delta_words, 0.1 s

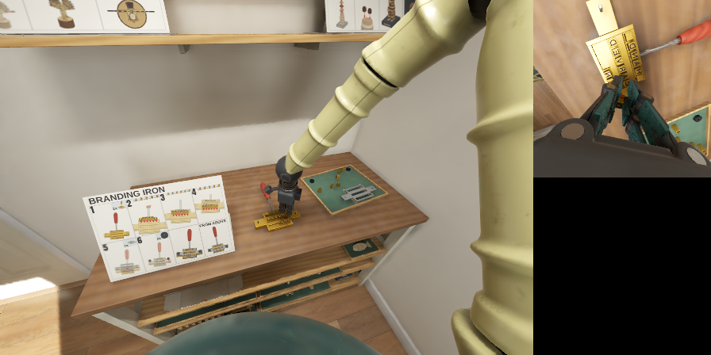R 82 566 481, 5 99 14, 32 -15 93, 12. Base. Camera 662, 0 64 77, 100 0 0

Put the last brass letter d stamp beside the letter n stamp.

R left 25 down 3 near 16 ccw 18 close 12 B500500500
